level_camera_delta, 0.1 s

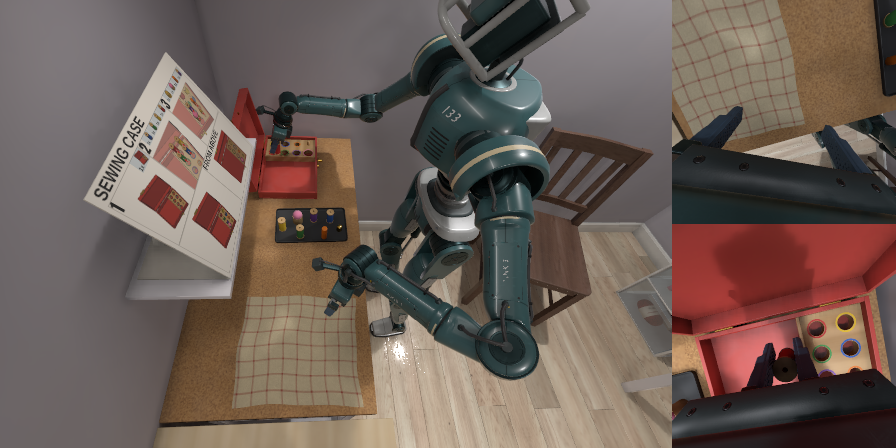R -193 843 957, -33 94 -2, -3 1 100, 26. L 60 795 335, -16 98 7, 45 0 89, 110. Base. Camera 949, 5 81 58, 100 -7 0

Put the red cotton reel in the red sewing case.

R479501546501499501474 L500500500 B500500500
